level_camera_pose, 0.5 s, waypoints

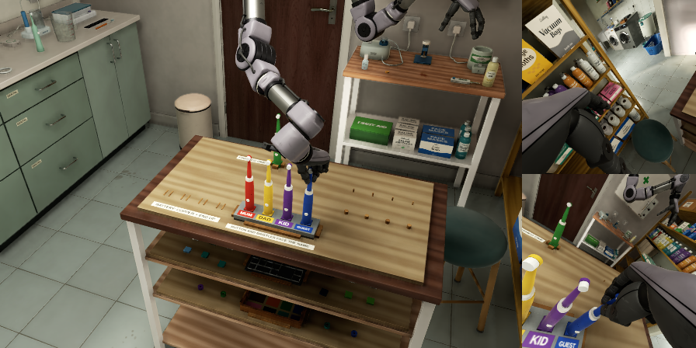R 137 751 1036, 9 99 6, 59 -10 80, 1, tips 16 41 124, 21 57 125, 5 57 126, -12 42 56, -28 40 51. L 676 492 1537, 0 100 0, -75 0 66, 96, tips 15 12 123, 26 -105 124, 5 -106 125, -16 -106 122, -40 -102 103. Base. Camera 953, 0 58 82, 100 0 0
R534688509509599506559490580001t500500500i500500500m500500500r500500500l500500500 L669623634500600500425500566096t500500500i500500500m500500500r500500500l500500500 B500500500

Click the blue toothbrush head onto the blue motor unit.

R534688509508599507553490584000t503531484i499484493m500482490
